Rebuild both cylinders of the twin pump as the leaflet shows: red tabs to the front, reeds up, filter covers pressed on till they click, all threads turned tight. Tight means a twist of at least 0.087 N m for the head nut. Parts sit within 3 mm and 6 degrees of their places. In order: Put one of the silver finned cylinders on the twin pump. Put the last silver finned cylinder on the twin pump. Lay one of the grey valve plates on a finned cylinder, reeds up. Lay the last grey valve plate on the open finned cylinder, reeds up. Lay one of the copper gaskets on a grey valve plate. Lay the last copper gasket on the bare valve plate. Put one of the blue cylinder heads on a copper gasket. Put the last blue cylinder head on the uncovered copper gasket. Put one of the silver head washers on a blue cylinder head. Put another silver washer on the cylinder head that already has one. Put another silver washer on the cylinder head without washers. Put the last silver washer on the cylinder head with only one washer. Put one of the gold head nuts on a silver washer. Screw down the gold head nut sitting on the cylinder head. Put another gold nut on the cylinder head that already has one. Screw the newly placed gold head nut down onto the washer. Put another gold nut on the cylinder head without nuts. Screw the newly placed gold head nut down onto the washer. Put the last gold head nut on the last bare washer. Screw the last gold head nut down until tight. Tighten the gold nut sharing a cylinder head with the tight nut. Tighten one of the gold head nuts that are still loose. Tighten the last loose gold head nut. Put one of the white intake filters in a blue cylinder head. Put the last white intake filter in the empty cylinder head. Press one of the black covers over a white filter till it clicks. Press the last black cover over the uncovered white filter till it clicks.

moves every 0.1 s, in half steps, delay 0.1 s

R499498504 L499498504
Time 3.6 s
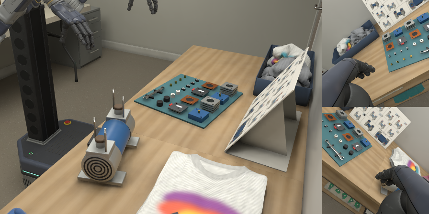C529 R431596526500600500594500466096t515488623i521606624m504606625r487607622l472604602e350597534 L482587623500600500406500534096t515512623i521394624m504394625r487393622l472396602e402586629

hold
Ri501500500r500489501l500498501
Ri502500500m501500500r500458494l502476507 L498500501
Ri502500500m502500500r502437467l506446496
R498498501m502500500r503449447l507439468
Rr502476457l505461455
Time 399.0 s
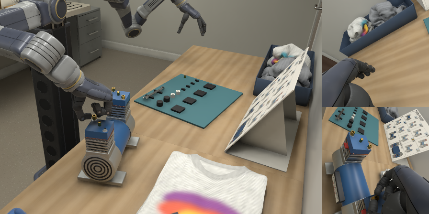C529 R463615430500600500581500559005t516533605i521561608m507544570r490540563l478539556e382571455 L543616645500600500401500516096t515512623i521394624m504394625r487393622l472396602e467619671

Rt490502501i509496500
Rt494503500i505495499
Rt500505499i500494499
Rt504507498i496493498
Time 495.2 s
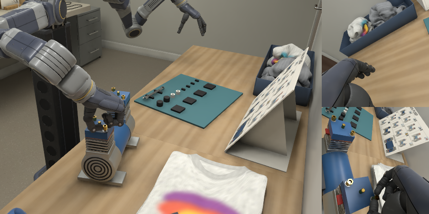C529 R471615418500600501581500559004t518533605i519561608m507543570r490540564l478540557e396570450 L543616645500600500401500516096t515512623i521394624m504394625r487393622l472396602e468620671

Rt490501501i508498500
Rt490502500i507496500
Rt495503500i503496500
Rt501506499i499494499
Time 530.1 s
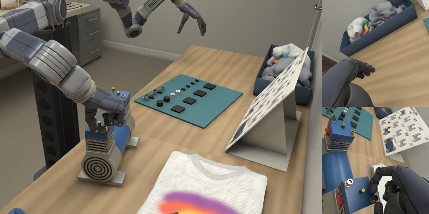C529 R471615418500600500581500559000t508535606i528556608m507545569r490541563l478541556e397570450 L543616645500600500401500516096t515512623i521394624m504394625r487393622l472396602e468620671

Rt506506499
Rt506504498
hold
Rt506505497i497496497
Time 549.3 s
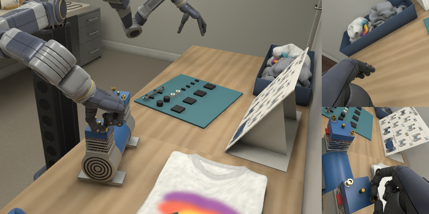C529 R471615418500600500581500559000t510538606i525554608m506544570r490541562l479540556e397570450 L543616645500600500401500516096t515512623i521394624m504394625r487393622l472396602e468620671

Ri497495497
Rt506505497
Rt506506497i496495497
Rt506506496
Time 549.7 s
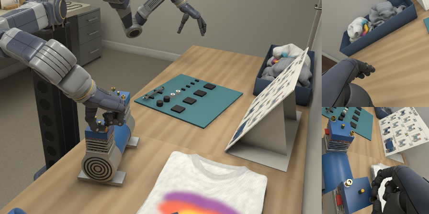C529 R472615418500600500581500559000t513536607i523555608m506544570r490541562l479540556e397570450 L543616645500600500401500516096t515512623i521394624m504394625r487393622l472396602e468620671

Rt506506496
Ri498494496
Rt505507497
Rt504507497
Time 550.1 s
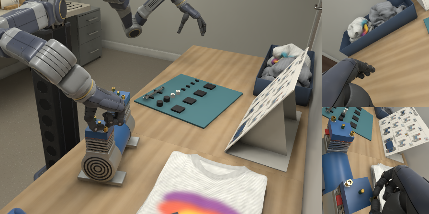C529 R472615418500600500581500559000t517536606i518556609m506544570r490541562l479540556e397570450 L543616645500600500401500516096t515512623i521394624m504394625r487393622l472396602e468620671

Rt502499499i500502499
Rt502497499i500505499
Rt500497500l500500501
Rt496498500i503503500
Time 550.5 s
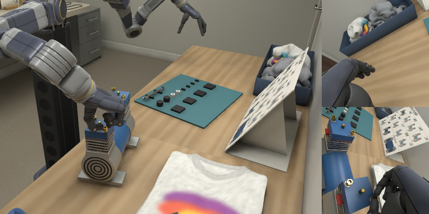C529 R471616418500600501581500559004t519533605i518560608m506544570r490541562l479540556e397570450 L543616645500600500401500516096t515512623i521394624m504394625r487393622l472396602e468620671

Rt492500500i507499500
Rt491502500i509497500
Rt493503500i506496500
Rt498505500i501494499
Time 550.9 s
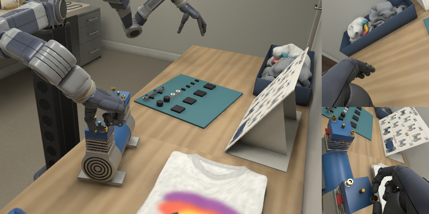C529 R471615418500600500581500559002t509535606i527558608m506544570r490541562l479540556e397570450 L543616645500600500401500516096t515512623i521394624m504394625r487393622l472396602e468620671

Rt503507499i496492498
Rt506508498i495492497
Rt506505499
Rt506505498
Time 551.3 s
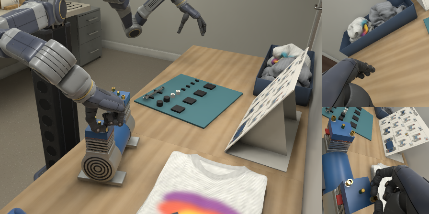C529 R471615418500600500581500559000t510538606i525554608m506544570r490541562l479540556e397570450 L543616645500600500401500516096t515512623i521394624m504394625r487393622l472396602e468620671

Rt506505497
Rt506505497i496495497
Rt507505497
Ri496495497
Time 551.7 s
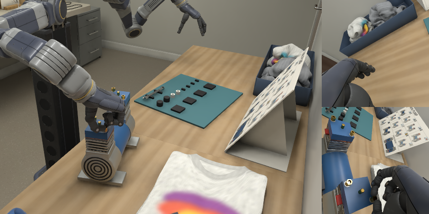C529 R472615418500600500581500559000t513536607i523555608m506544570r490541562l479540556e397570450 L543616645500600500401500516096t515512623i521394624m504394625r487393622l472396602e468620671

Rt506506496
Ri498494496
Rt505507496
Rt502499500i499501499
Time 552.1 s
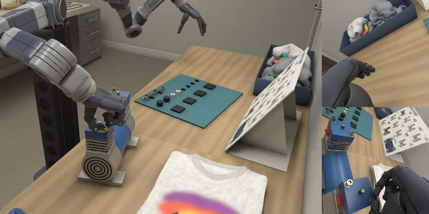C529 R472615418500600500581500559000t517536606i519556609m506544570r490541562l479540556e397570450 L543616645500600500401500516096t515512623i521394624m504394625r487393622l472396602e468620671

Rt502498499i499504499
Rt501497500i499505500
Rt498498500i502504500
Rt494499500i506500500
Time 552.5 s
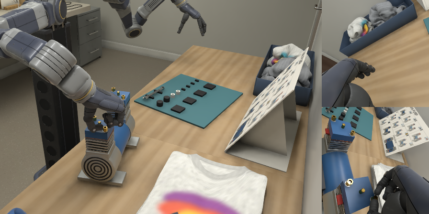C529 R471616418500600501581500559005t518533606i518561608m506544570r490541562l479540556e397570450 L543616645500600500401500516096t515512623i521394624m504394625r487393622l472396602e468620671

Rt491501500i509497500
Rt491502500i507496500
Rt496504500i503495499
Rt502506499i498494498
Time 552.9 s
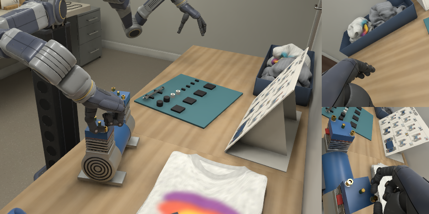C529 R471615418500600500581500559001t508535606i527557608m506544570r490541562l479540556e397570450 L543616645500600500401500516096t515512623i521394624m504394625r487393622l472396602e468620671

Rt505508498i495492497
Rt506506499
hold
Rt506505497
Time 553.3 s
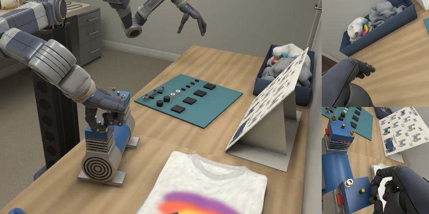C529 R471615418500600500581500559000t510538607i525554608m506544570r490541562l479540556e397570450 L543616645500600500401500516096t515512623i521394624m504394625r487393622l472396602e468620671

Rt507505497i497495497
Ri496495497
Rt507506497
Rt506506496i497494496
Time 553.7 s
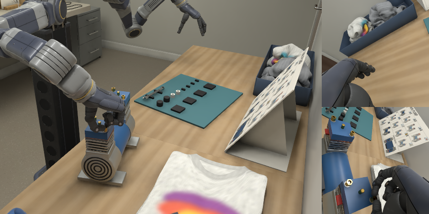C529 R472615418500600500581500559000t514536607i522555609m506544570r490541562l479540556e397570450 L543616645500600500401500516096t515512623i521394624m504394625r487393622l472396602e468620671

Rt506507496i498494496
hold
Rt503499500i499500499
Rt503498499i500502499
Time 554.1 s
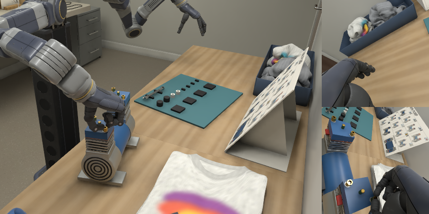C529 R472615418500600500581500559000t517536606i518556609m506544570r490541562l479540556e397570450 L543616645500600500401500516096t515512623i521394624m504394625r487393622l472396602e468620671

Rt502497499i499505499
Rt499497500i501504500
Rt495499500i504502500
Rt491501501i508498500
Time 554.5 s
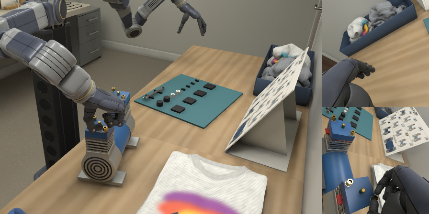C529 R471616418500600501581500559005t517533605i520561608m506544570r490541562l479540556e397570450 L543616645500600500401500516096t515512623i521394624m504394625r487393622l472396602e468620671

Rt490502501i508496500
Rt494503500i505496500
Rt500505499i500494499
Rt505507498i496492498
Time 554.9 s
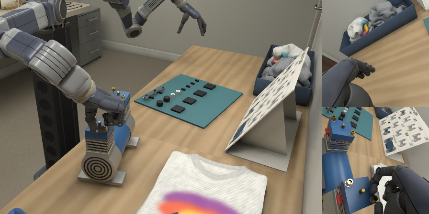C529 R471615418500600500581500559000t508536606i527556608m506544570r490541562l479540556e397570450 L543616645500600500401500516096t515512623i521394624m504394625r487393622l472396602e468620671

Rt506508498i495492497
Rt505505499i496495498
Rt505505498
Rt506505497
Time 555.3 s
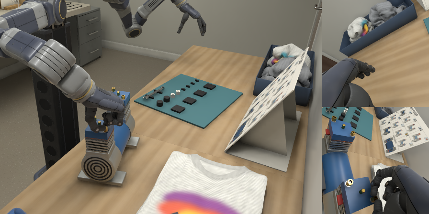C529 R471615418500600500581500559000t511538606i524554609m506544570r490541562l479540556e396570450 L543616645500600500401500516096t515512623i521394624m504394625r487393622l472396602e468620671

Ri497495496
Rt506505497
Ri497495495
Rt505505497i497494496
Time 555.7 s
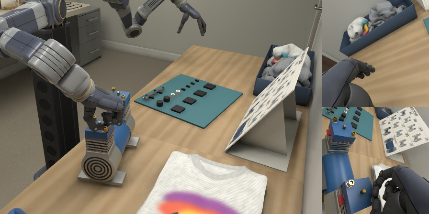C529 R471615418500600501581500559000t516537606i522555609m506544570r490541562l479540556e396570450 L543616645500600500401500516096t515512623i521394624m504394625r487393622l472396602e468620671

Rt504505497i498494496
Rt504506497
Rt501499500i499502500
Rt501497499i499505499
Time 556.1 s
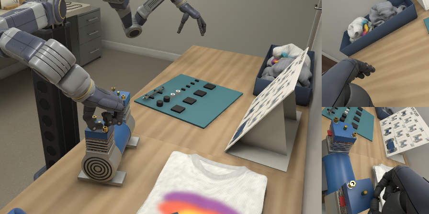C529 R471615419500600501581500559000t518536606i519555608m506544570r490541562l479540556e396570451 L543616645500600500401500516096t515512623i521394624m504394625r487393622l472396602e468620671

Ri499506500
Rt497498500i503504500
Rt493500500i507500500
Rt490501501i509497500
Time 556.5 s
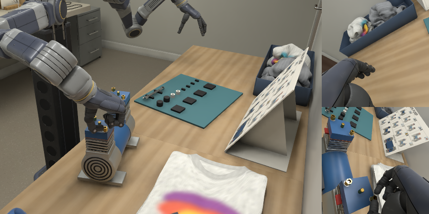C529 R472616418500600501581500559004t516533605i522561608m506544570r490541562l479540556e397570450 L543616644500600500401500516096t515512623i521394624m504394625r487393622l472396602e468620671

Rt492502501i506496500
Rt497504500i502495499
Rt503507499i497493498
Rt506508497i495492497
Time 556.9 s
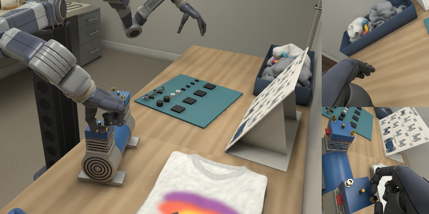C529 R471615418500600500581500559000t509537606i526555607m506544570r490541562l479540556e397570450 L543616645500600500401500516096t515512623i521394624m504394625r487393622l472396602e468620671

Rt506505499
Rt506505498
Rt507505497i497495497
hold
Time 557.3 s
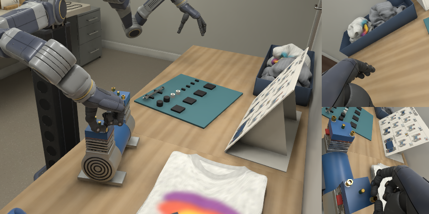C529 R471615418500600500581500559000t509538606i525554608m506544570r490541562l479540556e397570450 L543616645500600500401500516096t515512623i521394624m504394625r487393622l472396602e468620671

Rt508505497i496495497
Rt509505497
Rt509506496i497494496
Rt509507496
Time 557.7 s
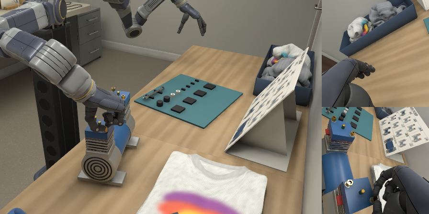C529 R471615418500600501581500559000t514536606i520556609m506544570r490541562l479540556e397570450 L543616645500600500401500516096t515512623i521394624m504394625r487393622l472396602e468620671

Ri499493496
Rt503500500i499500499
Rt502499499i499503499
Rt501498499i500504499
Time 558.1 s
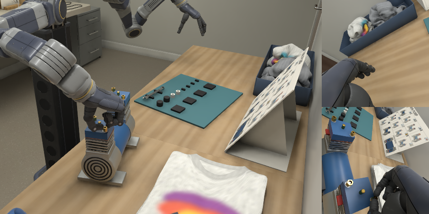C529 R471615418500600500581500559001t519535606i518557608m506544570r490541562l479540556e397570450 L543616645500600500401500516096t515512623i521394624m504394625r487393622l472396602e468620671

Rt498498500i501504500
Rt494499500i505501500
Rt491501500i508498500
Rt491502500i508496500
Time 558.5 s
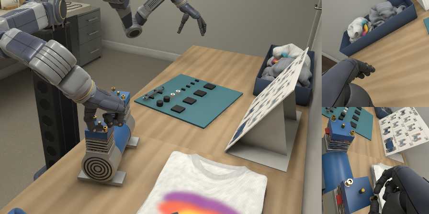C529 R471615418500600500581500559004t513534606i523560608m506544570r490541562l479540556e397570450 L543616645500600500401500516096t515512623i521394624m504394625r487393622l472396602e468620671

Rt495503500i504495499
Rt500505499i499494498
Rt505508498i496492497
Rt506508498i495492498
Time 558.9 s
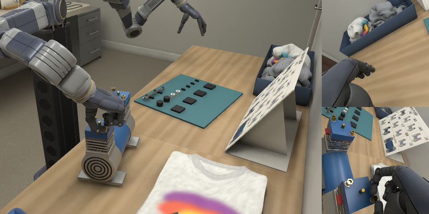C529 R471615418500600500581500559000t510538605i526553607m506544570r490541562l479540556e397570450 L543616645500600500401500516096t515512623i521394624m504394625r487393622l472396602e468620671

Rt506505499i497495498
Ri496495497
Rt507505497
Ri496495496
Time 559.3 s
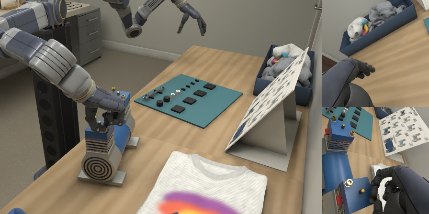C529 R471615418500600500581500559000t511537607i524554609m506544570r490541562l479540556e397570450 L543616645500600500401500516096t515512623i521394624m504394625r487393622l472396602e468620671

Rt508505496i497495496
hold
Rt508507496i498494496
hold
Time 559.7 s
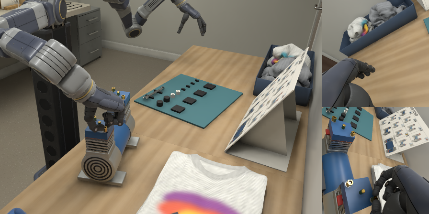C529 R471615418500600501581500559000t516536606i520557609m506544570r490541562l479540556e397570450 L543616645500600500401500516096t515512623i521394624m504394625r487393622l472396602e468620671

Rt505507497
Rt502504498i500495497
Rt502500498i500501498
Rt502498499i500504499
